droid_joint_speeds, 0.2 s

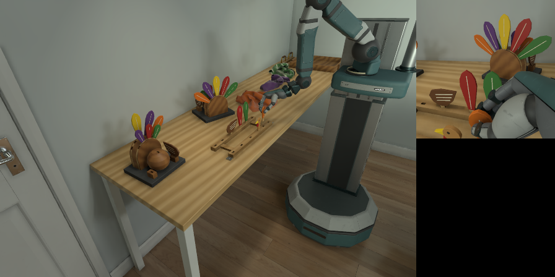R joints 50 42 141 -62 58, 389 -336 109, 73 -7 -68, -5 -100 5, 2, tips 15 38 124, 24 53 126, 6 55 125. Torso joints 703. Base. Camera 1441 191 653, -65 -56 -52, -62 78 -7

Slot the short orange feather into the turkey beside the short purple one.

[0.22, -0.68, -0.09, 0.89, -0.28, 1.00, 0.000, 0.000, 0.000, 0.000, 0.000, 0.000, 0.000, 0.000, 0.000, 0.000, 0.000, 0.000, 0.00]
